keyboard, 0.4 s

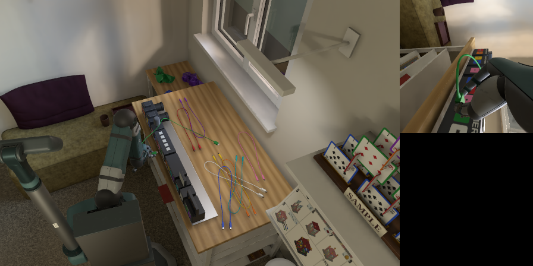R -228 1506 1160, 54 75 37, -45 -11 89, 9, tips 12 27 124, 17 55 126, 6 45 63. Base. Camera 2351, 3 75 66, 100 -4 0

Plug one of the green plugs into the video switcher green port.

> d9 f2 w3 i3 e1 x9 thumb -1 -4 1 index 0 3 1
